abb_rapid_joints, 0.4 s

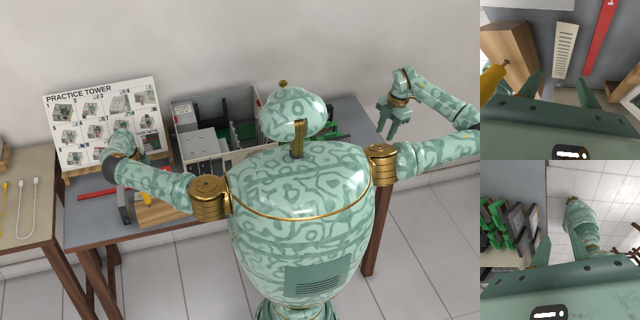R joints 71 92 -54 123 -111 118 64, 323 -388 1081, -6 20 -98, -94 -33 -1, 38. L joints 93 55 -117 62 143 -78 100, 511 430 878, -6 -28 -96, 99 -17 -1, 66. Torso joints 345. Base. Camera -829 279 2238, 70 -10 -70, -20 -98 -6
T_ROB_R: MoveAbsJ [71.5,92.4,-53.5,123.3,-110.9,117.7,64.1], vmax, fine, tool0;
T_ROB_R: g_MoveTo 37.7;
T_ROB_L: MoveAbsJ [93.4,54.9,-116.8,62.3,143.4,-78.4,99.7], vmax, fine, tool0;
T_ROB_L: g_MoveTo 65.8;
Set_torso [345.5];
Set_base [0.0,0.0,0.0];

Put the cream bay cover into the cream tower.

T_ROB_R: MoveAbsJ [71.5,92.3,-53.5,123.3,-111.0,117.7,64.2], vmax, fine, tool0;
T_ROB_L: MoveAbsJ [90.6,54.6,-115.9,60.0,144.7,-75.8,99.5], vmax, fine, tool0;
